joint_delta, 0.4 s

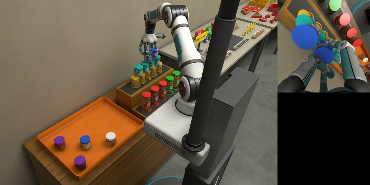R joints 35 49 67 0 65 -120, 613 -386 360, 0 0 -100, 9 100 0, 49, tips 0 28 100, 34 -11 148, 21 28 146, -21 27 147, -33 -12 148. Torso joints 781. Base. Camera -273 795 1141, 50 -62 -61, -76 -65 4

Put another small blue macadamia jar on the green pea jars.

R500504499500496500485t500500501i483506493m494493497r506494498l517505493 B500500500
